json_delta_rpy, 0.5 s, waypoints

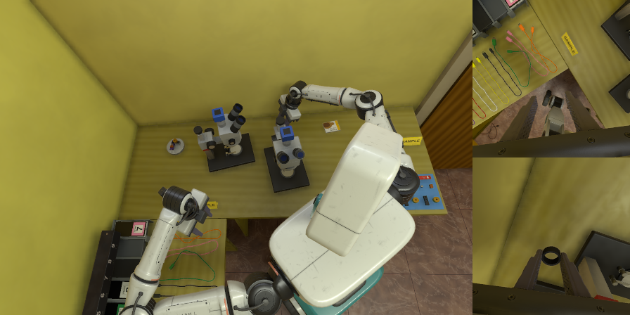R 612 -266 68, 13 29 -95, -96 27 -5, 38. L 341 279 328, 0 0 -100, 50 -87 0, 60. Base. Camera 8 197 1240, 45 -14 -88, -56 -81 -16

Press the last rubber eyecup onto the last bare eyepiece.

{"right": {"position": {"x": -82.1, "y": -21.3, "z": 79.5}, "rotation": {"roll": -14.7, "pitch": -2.7, "yaw": 27.8}, "grip": 0.00}, "left": {"position": {"x": -0.3, "y": 0.0, "z": 0.1}}}
